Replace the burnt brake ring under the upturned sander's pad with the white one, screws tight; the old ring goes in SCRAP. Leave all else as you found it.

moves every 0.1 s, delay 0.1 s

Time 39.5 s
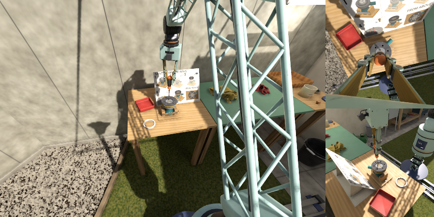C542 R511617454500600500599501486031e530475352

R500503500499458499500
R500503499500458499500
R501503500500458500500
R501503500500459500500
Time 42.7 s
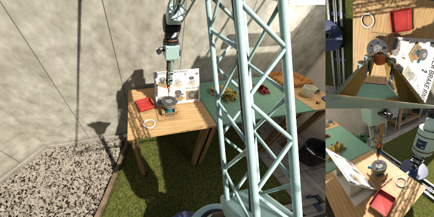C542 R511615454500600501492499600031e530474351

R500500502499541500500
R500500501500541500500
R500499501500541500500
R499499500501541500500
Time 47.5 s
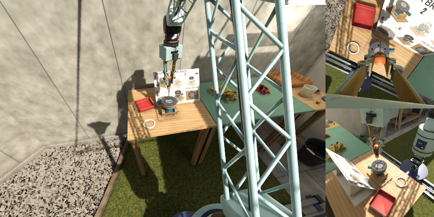C542 R511616454499600500581501558031e530475353

R500503500500458499500
R500503500500458499500
R502503499501458500500
R501503499501459500500
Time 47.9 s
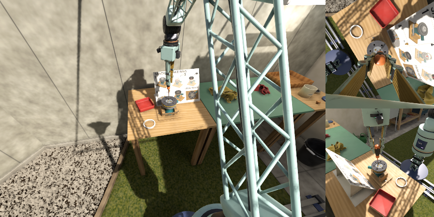C542 R511616454500600499533501594031e530475353

R500502501500459499500
R500502502500458499500
R500502500501458499500
R500502499502458500500
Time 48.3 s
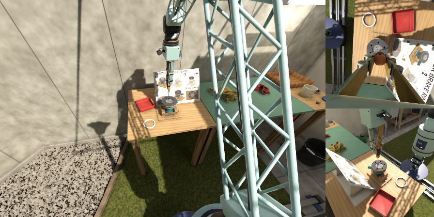C542 R512616454500600499473501596031e530475354

R500502501501458500500
R500502502500458500500
R501503501501459501500
R500502500502459501500
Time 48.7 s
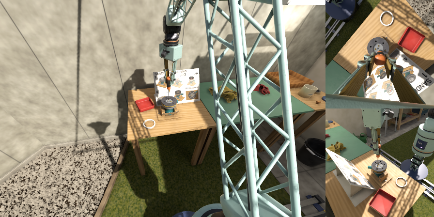C542 R512616454500600498422501563031e530476354

R499502500502458500500
R499501501501462500500
R500497501501477501500
R499493500501495501500
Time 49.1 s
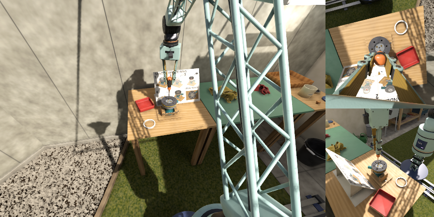C542 R512616454501600499401501512031e530475353

R499493500501517501500
R500496500500534500500
R500499500500540500500
R499500499500541500500
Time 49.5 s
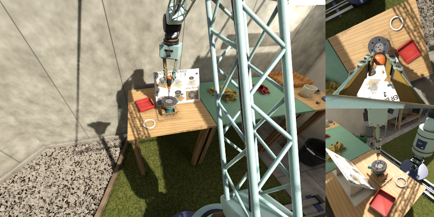C542 R512614454500600500409500542031e530474352

R500500499500540500500
R500500500500540500500
R499500499500541500500
R499499499500541500500
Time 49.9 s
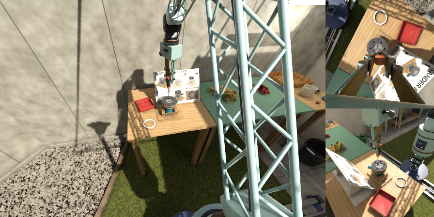C542 R511615454500600500449500586031e530474351

R499499500500541500500
R499500502499541500500
R499500502499541500500
R500500501500541500500
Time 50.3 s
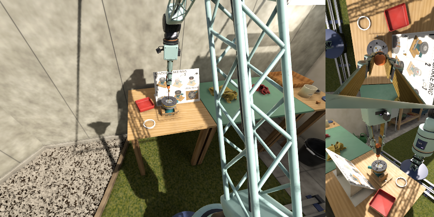C542 R511614454500600500508500600031e530474352

R500500500500540500500
R500500499501541500500
R500500501500541500500
R500499501500541500500
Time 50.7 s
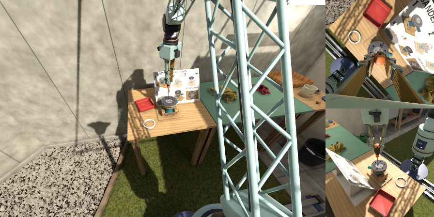C542 R511615454500600500564500577031e530474352

R500500501500541500500
R500500500500541500500
R501500501500541500500
R501500501500541500500
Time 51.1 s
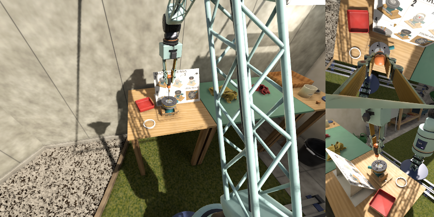C542 R511614455500600500596500526031e530474352

R500500500500541500500
R500499500500541500500
R501500501500541500500
R501500500500541500500
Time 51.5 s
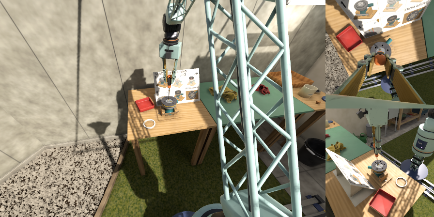C542 R511614455500600500594500466031e530474352

R501500500500541500500
R501499500500541500500
R501500500500541500500
R500500499500541500500
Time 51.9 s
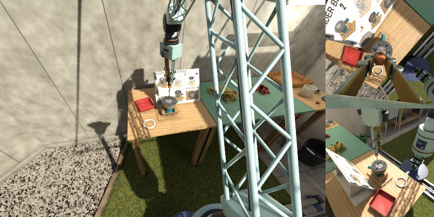C542 R512614455500600500557500418031e530474352

R500500500500541500500
R501499500500541500500
R501500500500540500500
R500500499500536500500
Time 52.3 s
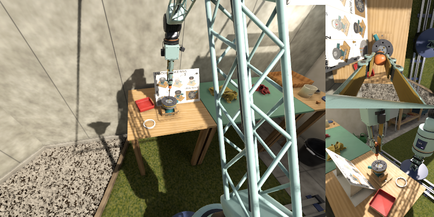C542 R512614455500600500500500400031e531474352

R500500500500521500500
hold
hold
R500500500500500500500
hold
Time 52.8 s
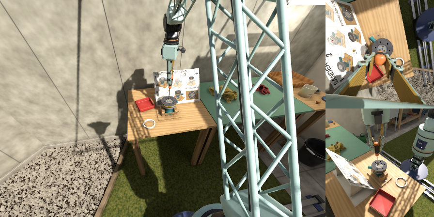C542 R512614455500600500474500403031e531474352

hold
R500503500
R500506500500501500500
R500507500
R500504500500497500500
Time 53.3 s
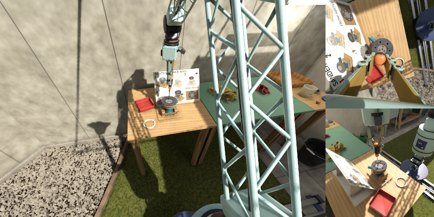C542 R512616455500600500473500404031e531475353

R499503499500483500500
R499503500500468500500
R499502499500460500500
R500502499500458501500
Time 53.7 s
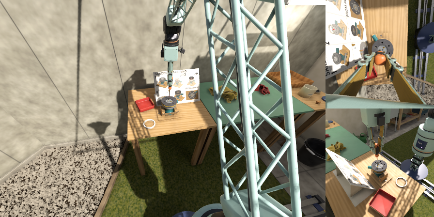C542 R512616455500600500504500400031e530475353

R500502500499458501500
R499502500499458500500
R498503500499459499500
R499502498500459500500
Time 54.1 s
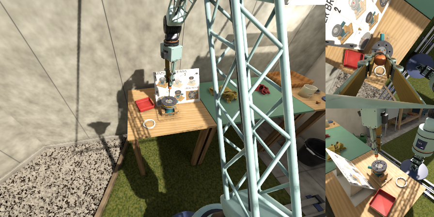C542 R512616455500600500561500421031e530475353

R500503497500458500500
R501502499499458501500
R500502499499459500500
R500502500499459499500
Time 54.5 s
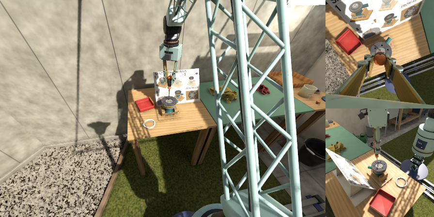C542 R512616455499600501596501471031e531474352

R499503500499458499500
R500503500499458499500
R501503500499459500500
R501502499500459500500
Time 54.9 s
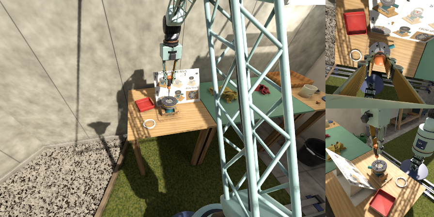C542 R511616455500600500595500531031e530475353

R501502500500458500500
R500503500500458499500
R500503500500459499500
R500503499501459499500
